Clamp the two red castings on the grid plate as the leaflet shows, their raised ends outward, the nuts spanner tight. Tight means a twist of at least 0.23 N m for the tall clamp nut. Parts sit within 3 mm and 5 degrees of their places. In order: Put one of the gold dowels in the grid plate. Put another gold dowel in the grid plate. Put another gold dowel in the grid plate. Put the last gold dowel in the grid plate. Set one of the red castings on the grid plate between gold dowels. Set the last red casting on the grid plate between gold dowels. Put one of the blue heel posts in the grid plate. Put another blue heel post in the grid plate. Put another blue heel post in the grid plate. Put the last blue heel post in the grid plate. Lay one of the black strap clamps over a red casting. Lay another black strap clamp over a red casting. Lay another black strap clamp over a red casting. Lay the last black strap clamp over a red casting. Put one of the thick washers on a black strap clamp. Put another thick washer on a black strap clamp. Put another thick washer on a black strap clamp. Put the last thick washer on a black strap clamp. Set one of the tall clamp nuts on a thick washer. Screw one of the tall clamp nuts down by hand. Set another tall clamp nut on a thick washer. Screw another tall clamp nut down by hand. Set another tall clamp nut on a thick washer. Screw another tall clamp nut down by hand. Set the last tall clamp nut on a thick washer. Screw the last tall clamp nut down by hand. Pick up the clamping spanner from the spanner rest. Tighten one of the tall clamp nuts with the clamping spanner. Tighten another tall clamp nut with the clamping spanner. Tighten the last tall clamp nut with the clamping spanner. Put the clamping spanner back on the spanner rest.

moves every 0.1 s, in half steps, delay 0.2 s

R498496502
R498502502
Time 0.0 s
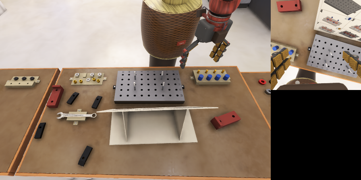C554 R561606358500600500405500470132e557460431

R500512502e500520492
R501528504e501536494
R501542504e501548494
R498550502e502552487
R498548502e502550487
R498542502e500546492
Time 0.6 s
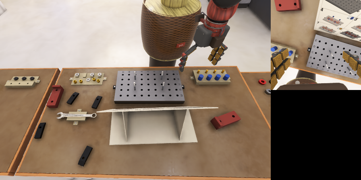C554 R561611358500600501405501470132e557465431

R500536502e501544496
R500538502e501546496
R500540502e501548494
R498540502e501548494
R498540502e501546494
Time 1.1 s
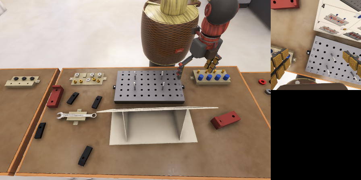C554 R561624358500600501405500470132e557476430

R498538502e501546494
R500534502e501544496
R500522502e500536502
R500508502
hold
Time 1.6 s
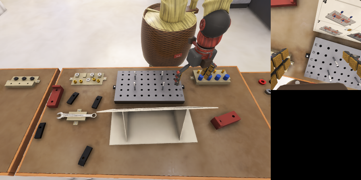C554 R561634358500600501405501470132e557487430

hold
hold
hold
R512502522500500500460
R527508544500502500460
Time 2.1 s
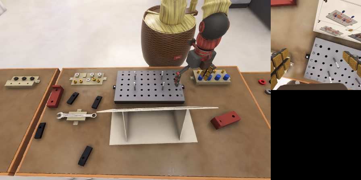C554 R561636358500600501405500470132e557490431

R546514568500502500460
R557514581498504500500
R562518590
R565518591500504498460
R563520592502504498460
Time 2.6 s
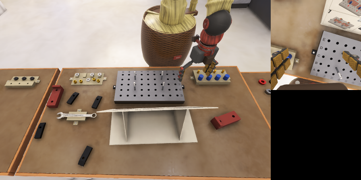C554 R567638367500600500404500471131e561487437

R562520590502504498460
R560522588502504498460
R557524583502504498460
R547526572502502498460
R535528556502502498460
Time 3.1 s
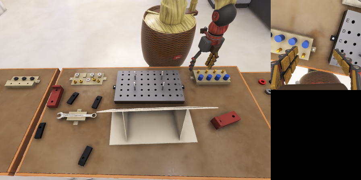C554 R585644393499600500403499475088e568485446

R521528535502502498460
R510526518502502498462
R503516506
hold
hold
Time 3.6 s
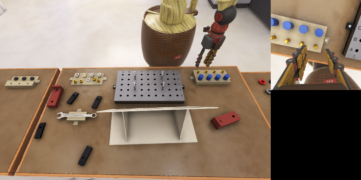C554 R593651405499600500403499477047e574488447

hold
hold
hold
R496496501
hold
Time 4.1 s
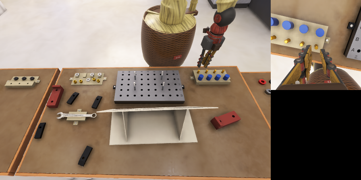C554 R594653405500600500403500477022e574488446

R496494503
hold
hold
hold
R498512500
R496526501
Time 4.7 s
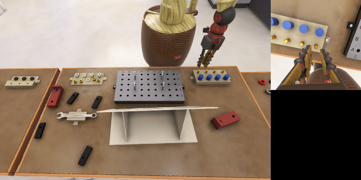C554 R594652406500600500403500478023e574488447

R496538501
R498540500
R498540500
R498532502
R496522503498500498500
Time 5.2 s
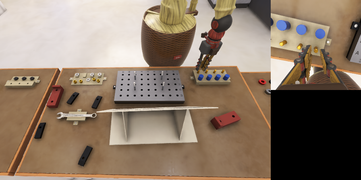C554 R593661405500600501403500478023e576493440

R496516503
hold
hold
hold
hold
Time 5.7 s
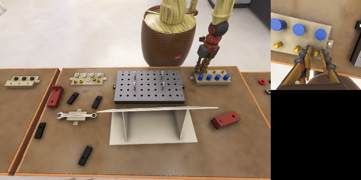C554 R593666406500600500403500478023e578497436

R498498500500500500485
hold
hold
hold
hold
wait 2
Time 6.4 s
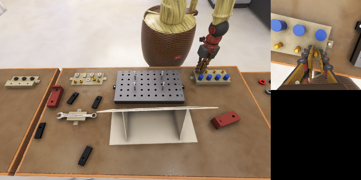C554 R593666405500600500403500478010e579497436

hold
R498496500500500500497
hold
hold
hold
hold
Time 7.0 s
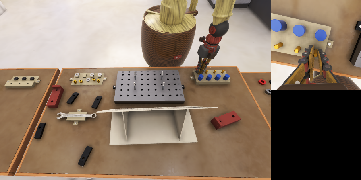C554 R593666405500600500403500478009e579497436

hold
hold
R498472502
R496442503
R492410500
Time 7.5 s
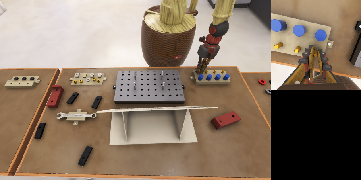C554 R593666405500600500403500478009e579497436

R483396497
R460396485
R435412472
R411442460
R397470453
